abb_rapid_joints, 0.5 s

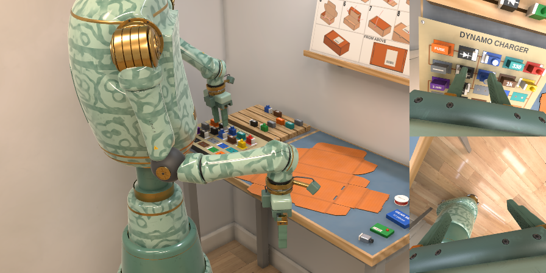R joints 6 -2 14 100 130 130 119, 361 -308 58, 0 0 -100, 0 -100 0, 110. L joints -33 62 -8 118 59 -75 93, 213 410 52, 8 5 -100, 61 -79 0, 41. Torso joints 478. Base. Camera 248 -1554 927, -5 90 -43, 100 2 -7
T_ROB_R: MoveAbsJ [6.0,-1.7,13.6,100.2,130.2,130.3,118.7], vmax, fine, tool0;
T_ROB_R: g_MoveTo 110.0;
T_ROB_L: MoveAbsJ [-33.0,62.0,-8.4,118.3,59.3,-75.1,92.5], vmax, fine, tool0;
T_ROB_L: g_MoveTo 40.8;
Set_torso [477.5];
Set_base [0.0,0.0,0.0];

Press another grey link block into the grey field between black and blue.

T_ROB_L: MoveAbsJ [-3.4,55.3,-18.3,99.7,71.0,-86.1,82.7], vmax, fine, tool0;
